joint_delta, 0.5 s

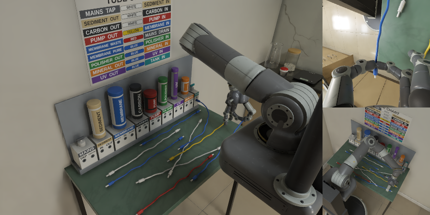R joints -4 72 -56 102 -117 -67 124, 363 -340 981, -44 -4 -90, 89 6 -44, 0, tips 0 -13 159, 30 95 176, 0 9 159, -30 103 174. Torso joints 970. Base. Camera -139 623 1715, 65 -53 -55, -63 -78 0

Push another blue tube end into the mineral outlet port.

R491478479507488472509500t500517488i500500500m500476484r500505496 B500500500
